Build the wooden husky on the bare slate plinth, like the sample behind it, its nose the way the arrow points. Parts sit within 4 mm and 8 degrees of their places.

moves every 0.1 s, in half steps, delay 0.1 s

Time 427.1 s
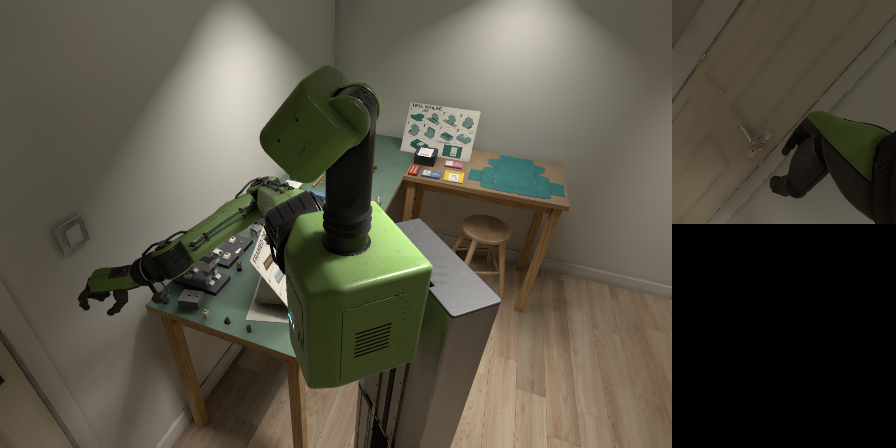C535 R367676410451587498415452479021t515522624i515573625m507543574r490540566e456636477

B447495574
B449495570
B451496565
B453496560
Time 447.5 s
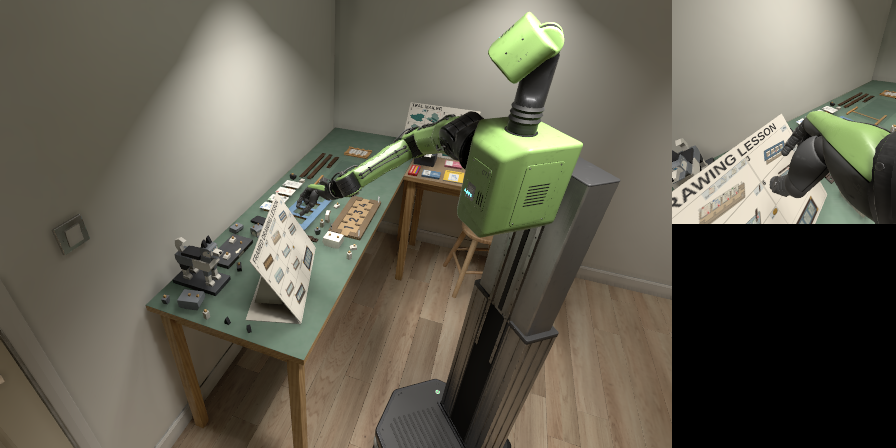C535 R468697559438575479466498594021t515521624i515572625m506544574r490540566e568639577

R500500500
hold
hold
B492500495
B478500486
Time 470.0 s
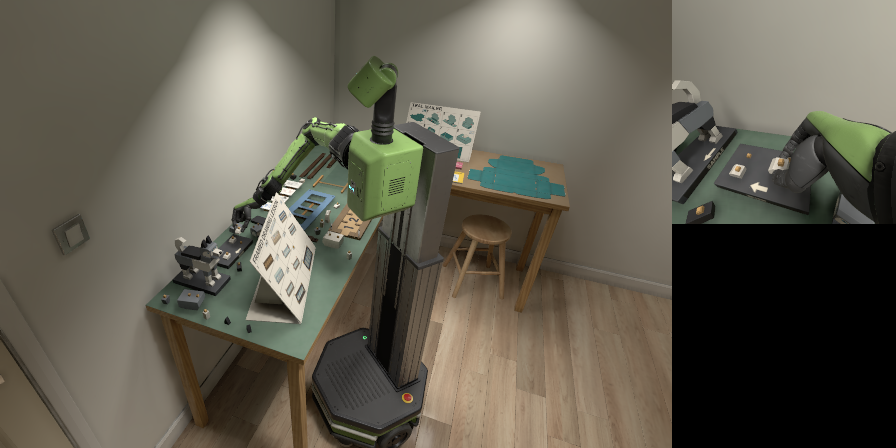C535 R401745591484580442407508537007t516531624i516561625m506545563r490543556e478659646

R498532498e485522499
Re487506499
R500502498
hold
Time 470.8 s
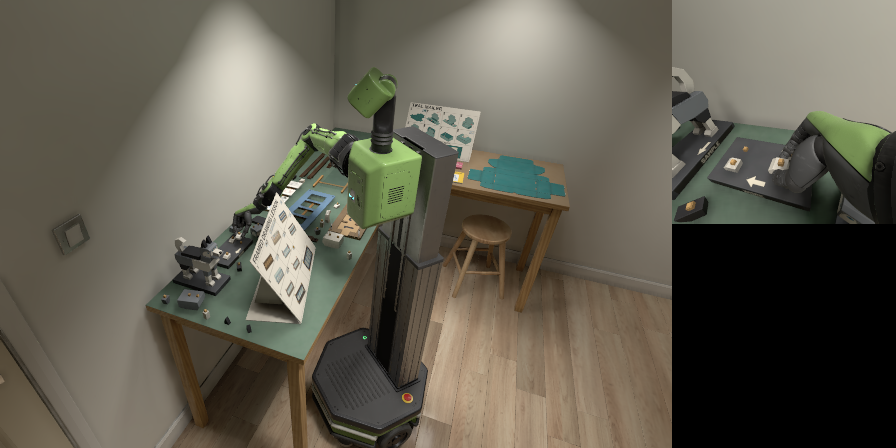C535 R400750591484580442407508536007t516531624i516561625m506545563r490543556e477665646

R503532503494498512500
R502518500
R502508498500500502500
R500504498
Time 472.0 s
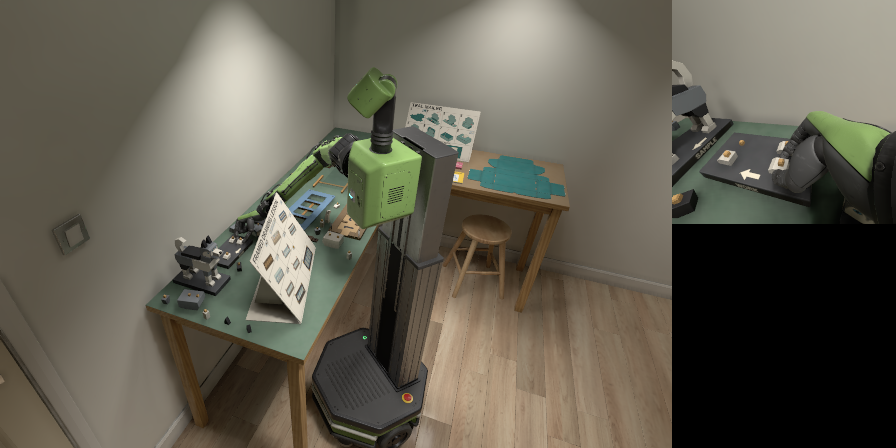C535 R401758592478577440407501536007t516531624i516561625m506545563r490543556e488682643

R500502498502500500500
R502504498502500502500
R502504498502500502500
R500504500
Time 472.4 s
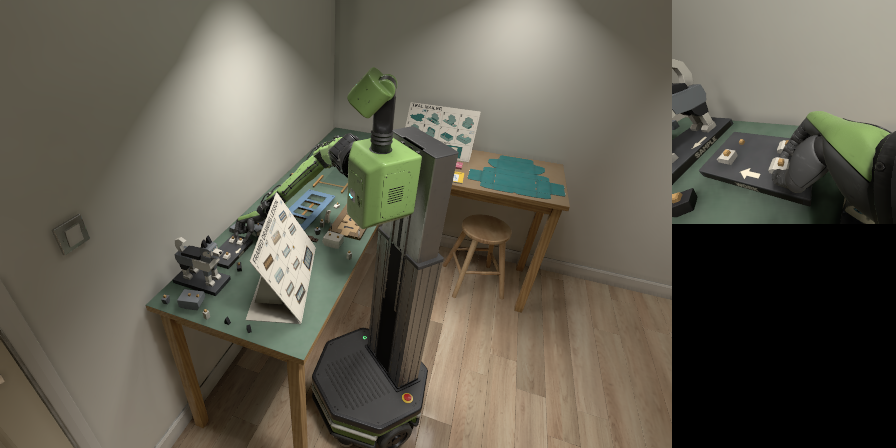C535 R401759592477577441407500536007t516531624i516561625m506545563r490543556e489684643

hold
hold
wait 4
R500502498
hold
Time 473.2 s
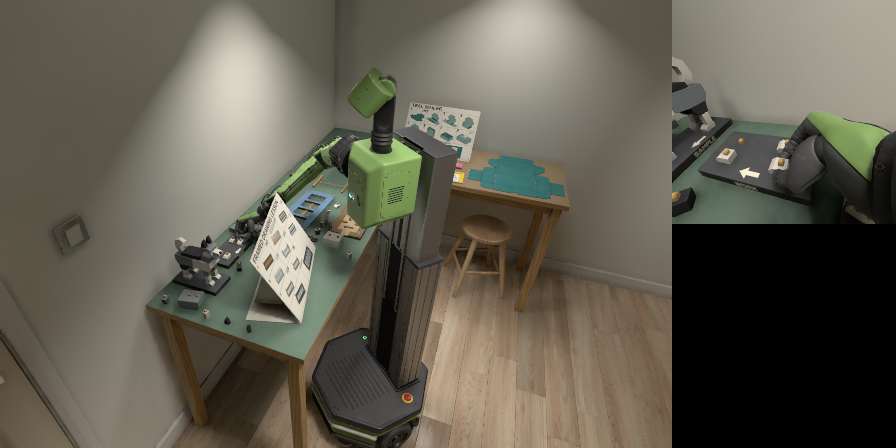C535 R401759592477577441407500536007t516531624i516561625m506545563r490543556e489684643

hold
Rt500508498i501492498
Rt500503499i500497499
Rt500499500i500501500
Rt500498500i500502500
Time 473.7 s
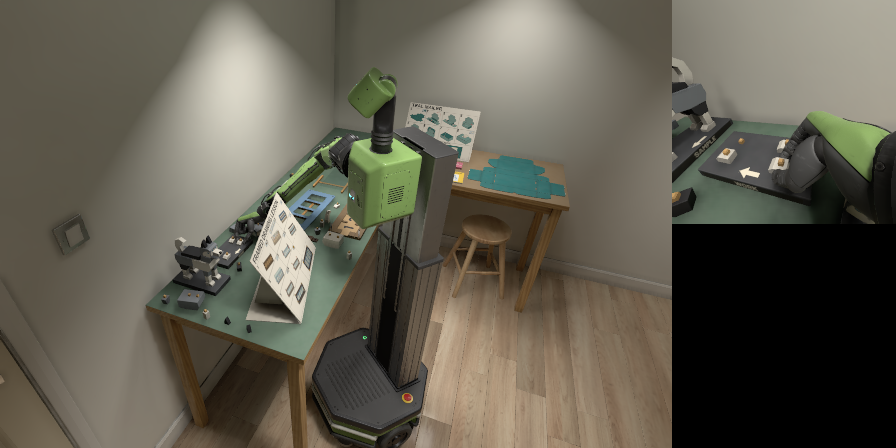C535 R401759591477577441407499536007t516531624i516561625m506545563r490543556e489685642

Rt500497500i500504500
Rt500497500
hold
Ri499503500
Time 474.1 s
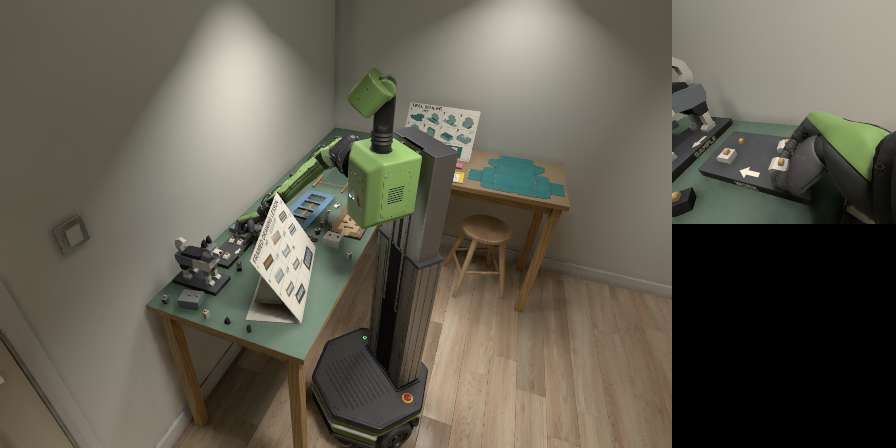C535 R401759591477577441407499536011t516528624i516563625m506545563r490543556e489685642

R498500502t499498500i499503500
R498494500
R498486500500498498500t499500500i499503501
R498476500501496494500t500502500
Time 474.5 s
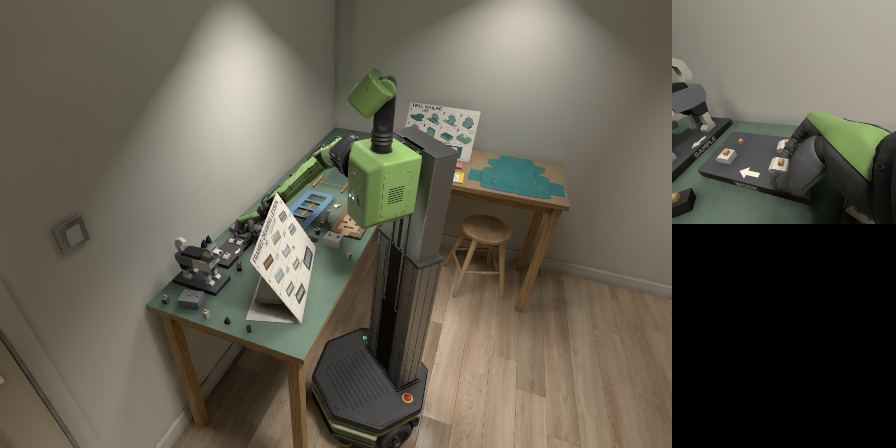C535 R400758591477577441407500536014t516526624i515565625m506545563r490543556e488683643

R500468500502496491500i500502500m500500502r500499502
R500466498506500488500t500501500i500500499r500499505
R499468496508504488500t499499501m500499505r500497507
R499480496504504491500m500498508r500498507
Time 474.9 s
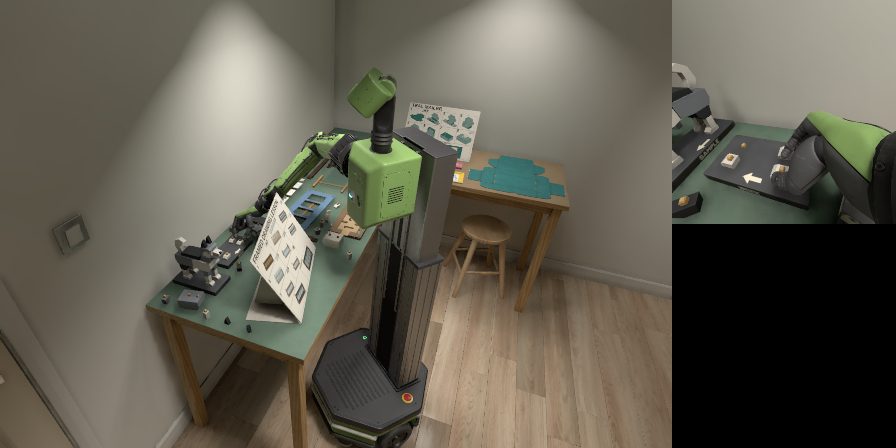C535 R400752592483580443406505535013t516528624i515567625m506545564r490542559e479668646

R500492498501502496500m500499505r500499505
Ri500500501r500500503
Rm500500502
Rm500500502r500500501
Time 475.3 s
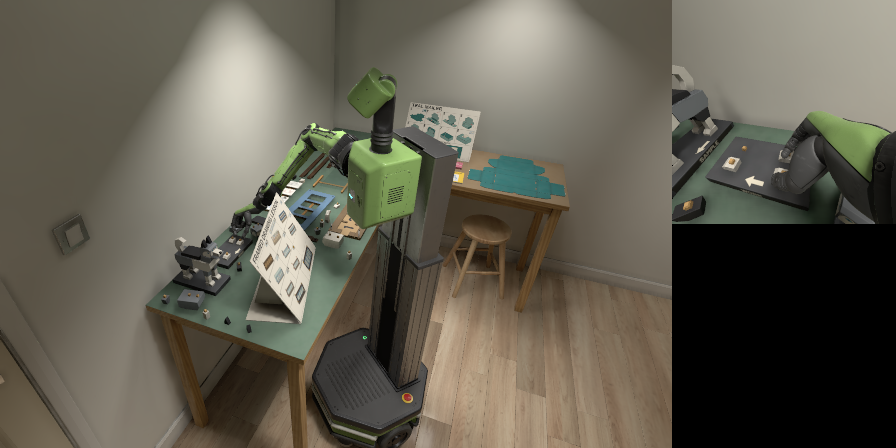C535 R400750591484581444407507536014t515526625i515568625m506544570r490540565e476665646

R500492500m500500502e500492500
R500480500m500500502e500480500
R500464500m500500502e498464500
R502452500m500500502e494448499
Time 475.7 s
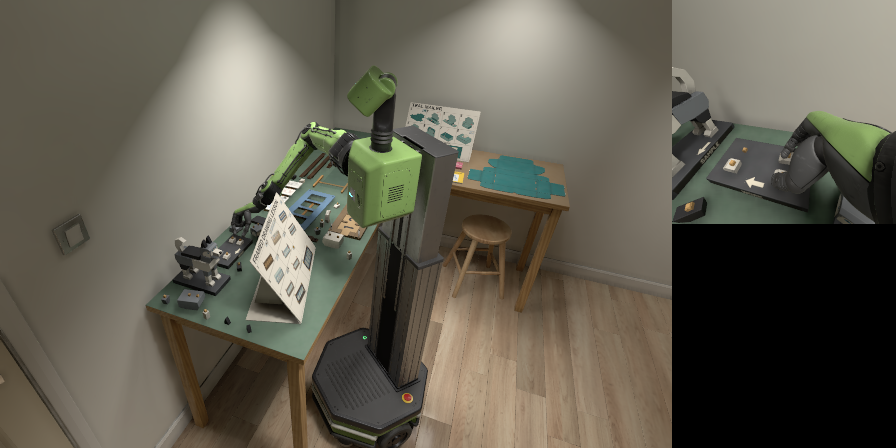C535 R400748591484581444407507536014t515526625i515568626m507543572r490540566e476663645

R502442500e485436497
R502444500e489440498
R502448502e496448499
R504450501e498454500
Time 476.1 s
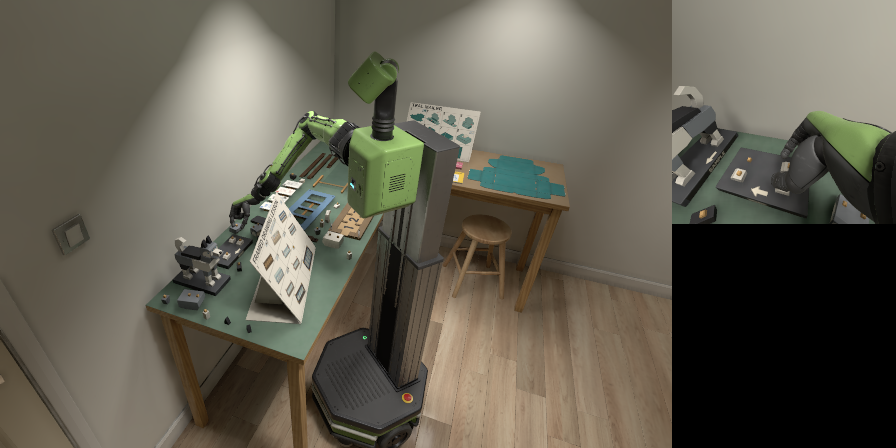C535 R400738591485582444407508536014t515526625i515568626m507543574r490540566e474651645

R505450503e500456500
R504450501e500456500
R502450502e498454500
R502454502e502458502
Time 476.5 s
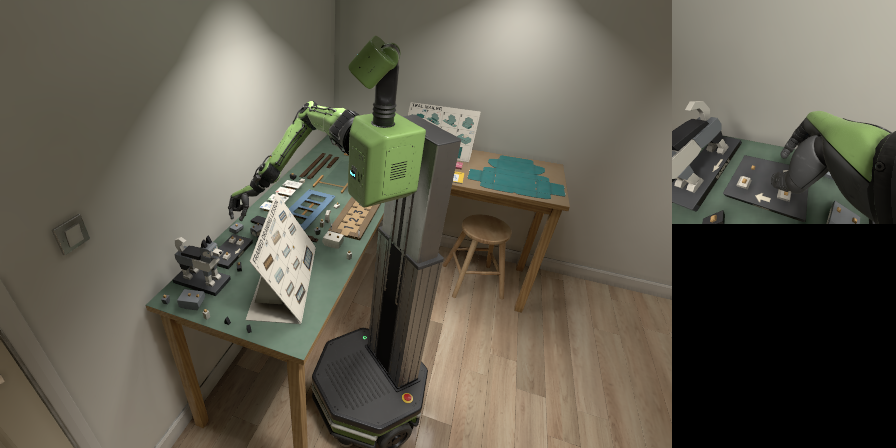C535 R400728591485582444407508536014t515526625i515568626m507543574r490540566e474641645

R503464503e515476503
R504480501e513490501
R502494502
hold
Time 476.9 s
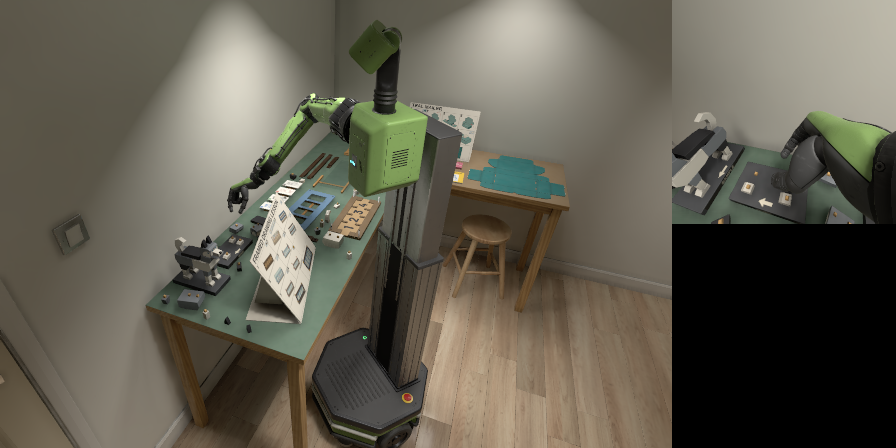C535 R401720591484581444407507536014t515526625i515568626m507543574r490540566e476635646

hold
hold
hold
B496500495
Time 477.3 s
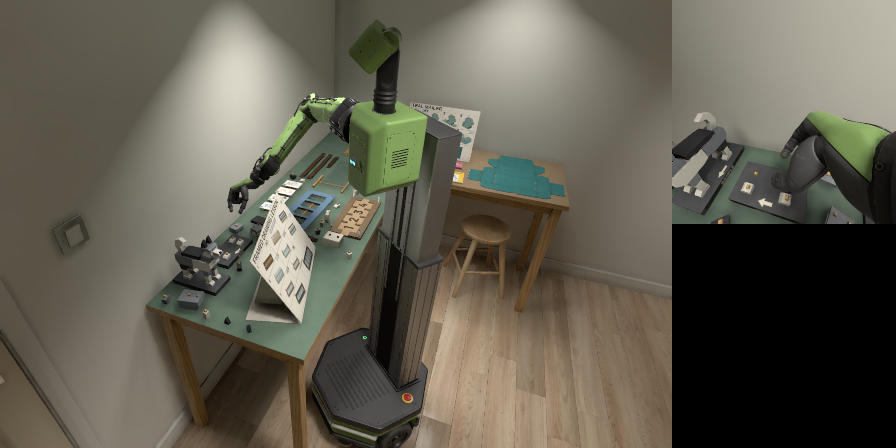C535 R400720591484581444407507536014t515526625i515568626m507543574r490540566e476635645

B486500482
R502500501 B473501463
R508498506 B462502447
B455502438
